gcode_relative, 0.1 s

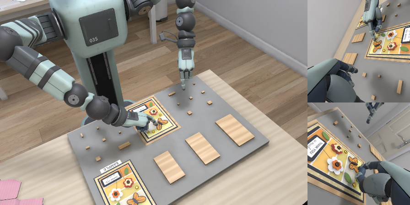R 531 -46 835, 5 13 -99, 34 93 14, 0, tips 27 66 79, 24 91 103, 5 34 54, -8 31 49. L 458 173 911, 0 0 -100, -86 50 0, 60, tips 13 10 103, 12 -87 104, 6 -36 62, -8 -34 55. Base. Camera 1006 -243 1516, -61 32 -73, 51 86 -5

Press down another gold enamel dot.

T1 G91 G1 X2.7 Y-5.1 Z-2.8
T2 G91 G1 X0.0 Y0.0 Z0.0 A0.0 B0.0 C0.0 S59.4
